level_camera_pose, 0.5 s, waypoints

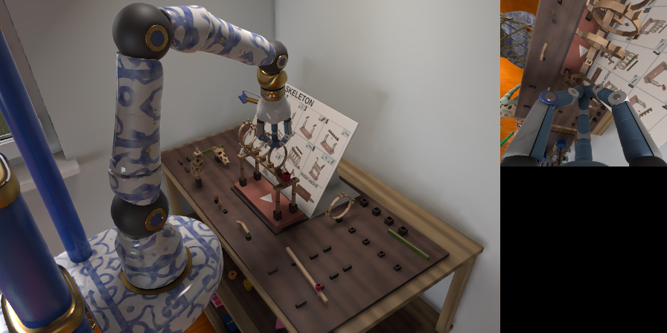R 32 561 914, 1 99 15, 89 -8 45, 0, tips 0 -7 146, 8 4 146, -7 4 146. Base. Camera 833, -3 57 82, 100 6 0
R508640479501599515589492545000t500500500i500500500m500500500 B500500500

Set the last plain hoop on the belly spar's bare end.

R508643479501599515589492545006t500515492i481488486m518489487
